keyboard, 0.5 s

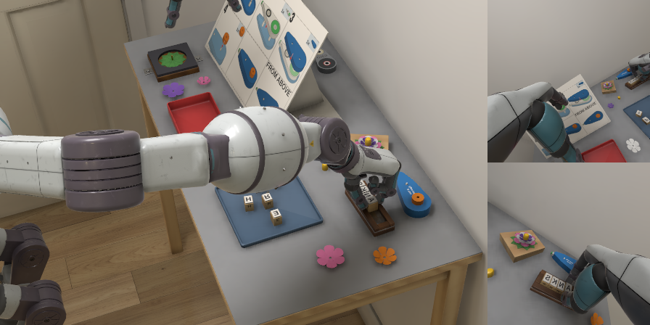R 184 1220 1134, 2 100 -1, 96 -1 29, 6, tips 22 39 153, 24 76 154, 9 56 79. L -145 941 1426, 0 100 0, -93 0 -38, 119, tips 21 14 152, 30 -130 154, 6 -130 154. Camera 2117, -4 70 72, 100 6 0

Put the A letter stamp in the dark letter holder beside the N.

R> a1 f3 x6 thumb -1 -6 2 index -1 7 3
